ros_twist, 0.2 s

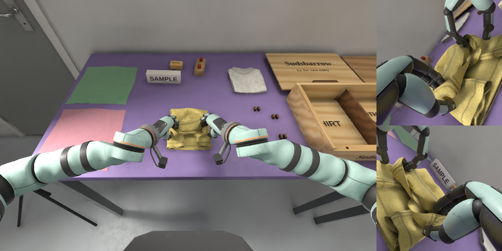R 489 -64 33, 32 19 -93, 81 46 37, 26, tips 13 19 104, 17 58 105, 3 59 105. L 481 53 33, 33 -18 -93, -81 45 -38, 26, tips 13 -20 104, 18 -58 105, 4 -58 105. Base. Head 0 45. Camera 151 0 517, 59 0 -81, 0 -100 0

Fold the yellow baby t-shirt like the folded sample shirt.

right_twist: {linear: {x: -0.009, y: 0.004, z: 0.002}, angular: {x: -0.09, y: 0.11, z: 0.00}}
right_gripper: {position: 0.026}
right_thumb: {thumb_x: 0.000, thumb_y: 0.000, thumb_z: 0.000}
right_index: {index_x: 0.000, index_y: 0.000, index_z: 0.000}
right_middle: {middle_x: -0.002, middle_y: -0.005, middle_z: -0.001}
left_twist: {linear: {x: -0.011, y: -0.003, z: 0.003}, angular: {x: 0.07, y: 0.14, z: 0.00}}
left_gripper: {position: 0.025}
left_thumb: {thumb_x: 0.000, thumb_y: 0.000, thumb_z: 0.000}
left_index: {index_x: 0.000, index_y: 0.000, index_z: 0.000}
left_middle: {middle_x: 0.000, middle_y: 0.000, middle_z: 0.000}
cmd_vel: {linear: {x: 0.000, y: 0.000}, angular: {z: 0.00}}
head: {pan: 0.00, tilt: 0.00}
